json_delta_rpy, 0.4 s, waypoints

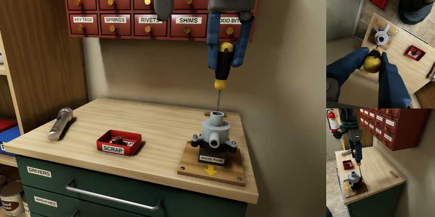R 440 -481 233, 4 -4 -100, 22 97 -3, 31. Camera 15 -307 284, 93 -13 -34, -13 -99 3

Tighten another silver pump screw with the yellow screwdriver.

{"arm": {"position": {"x": 2.2, "y": -2.5, "z": -1.6}, "rotation": {"roll": 1.4, "pitch": -0.8, "yaw": -15.4}, "grip": 0.00}}
